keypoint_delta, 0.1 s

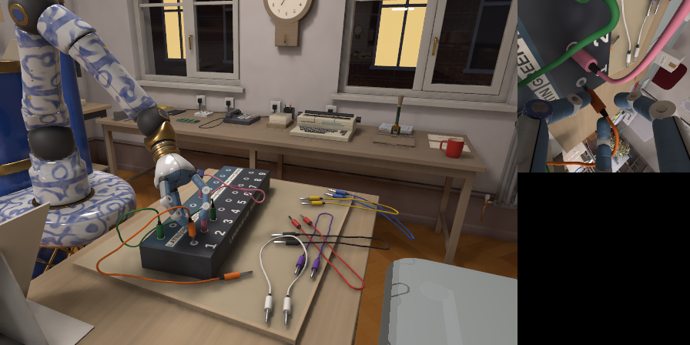R -137 350 630, 42 66 -62, 39 -75 -54, 32, tips 0 -26 147, 20 11 146, -20 11 146. Base. Camera 478, 0 36 93, 100 -1 0

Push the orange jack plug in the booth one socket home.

R501492497500504505500506504t500500500i500500500m499500499 B500500500
